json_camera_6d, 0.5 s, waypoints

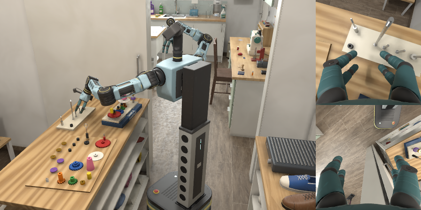R 100 -441 2258, 1 90 43, -68 32 -66, 112, tips 19 -66 131, 19 66 131, -19 66 131, -19 -66 131. L -537 24 1945, -47 81 36, -6 -44 90, 49, tips 19 33 131, 19 -33 132, -19 -32 131, -19 32 131. Base. Camera 979, -1 -90 -43
{"right": {"position": [0.100, -0.441, 2.258], "rotation": [0.736, 0.287, -0.613, -0.677, 0.322, -0.662], "gripper": 0.112, "thumb": [0.019, -0.066, 0.131], "index": [0.019, 0.066, 0.131], "middle": [-0.019, 0.066, 0.131], "ring": [-0.019, -0.066, 0.131]}, "left": {"position": [-0.537, 0.024, 1.945], "rotation": [-0.883, -0.395, -0.254, -0.062, -0.437, 0.897], "gripper": 0.049, "thumb": [0.019, 0.033, 0.131], "index": [0.019, -0.033, 0.132], "middle": [-0.019, -0.032, 0.131], "ring": [-0.019, 0.032, 0.131]}, "base": [0.000, 0.000, 0.000]}

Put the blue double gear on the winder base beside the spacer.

{"right": {"position": [0.100, -0.441, 2.258], "rotation": [0.736, 0.288, -0.613, -0.677, 0.323, -0.662], "gripper": 0.112, "thumb": [0.019, -0.066, 0.131], "index": [0.019, 0.066, 0.131], "middle": [-0.019, 0.066, 0.131], "ring": [-0.019, -0.066, 0.131]}, "left": {"position": [-0.507, 0.085, 1.750], "rotation": [-0.779, -0.273, -0.565, -0.454, -0.377, 0.808], "gripper": 0.049, "thumb": [0.019, 0.033, 0.131], "index": [0.019, -0.033, 0.132], "middle": [-0.019, -0.033, 0.131], "ring": [-0.019, 0.032, 0.131]}, "base": [0.000, 0.000, 0.000]}
